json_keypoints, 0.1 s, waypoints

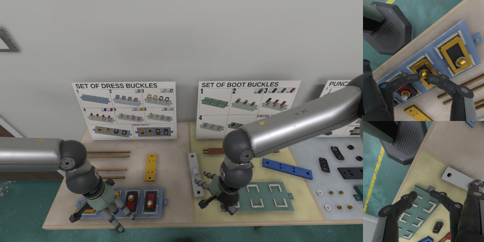R 314 -145 81, 0 1 -100, 84 54 1, 25, tips 0 -22 145, 23 97 134, 0 21 147, -23 100 131. L 337 250 36, 1 0 -100, 67 74 1, 11, tips 0 16 130, 23 -103 129, 0 -13 131, -23 -102 130. Base. Head -3 49. Camera 133 -3 718, 66 -3 -75, -5 -100 0
{"right": {"points": [313.7, -146.0, 200.8, 295.1, -156.6, 80.6, 333.1, -132.5, 81.0], "thumb": [0.0, -22.1, 145.0], "index": [23.0, 97.5, 133.6], "middle": [0.0, 20.5, 146.9], "ring": [-23.0, 100.4, 131.2]}, "left": {"points": [336.1, 249.1, 156.2, 347.5, 261.2, 36.3, 326.6, 238.2, 36.1], "thumb": [0.0, 15.5, 129.7], "index": [23.0, -102.7, 128.9], "middle": [0.0, -13.2, 131.0], "ring": [-23.0, -101.8, 129.9]}, "base": [0.0, 0.0, 0.000], "head": [-0.052, 0.848]}

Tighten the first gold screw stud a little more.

{"right": {"points": [314.0, -147.1, 201.0, 295.3, -157.4, 80.8, 333.5, -133.1, 81.3], "thumb": [0.0, -21.6, 145.0], "index": [23.0, 101.3, 129.9], "middle": [0.0, 20.8, 146.9], "ring": [-23.0, 103.3, 128.3]}, "left": {"points": [336.4, 249.4, 155.9, 344.3, 256.8, 36.0, 330.1, 242.8, 35.8], "thumb": [0.0, 9.2, 125.3], "index": [23.0, -99.7, 131.4], "middle": [0.0, -2.3, 125.6], "ring": [-23.0, -100.0, 130.8]}, "base": [0.0, 0.3, 0.001], "head": [-0.042, 0.845]}
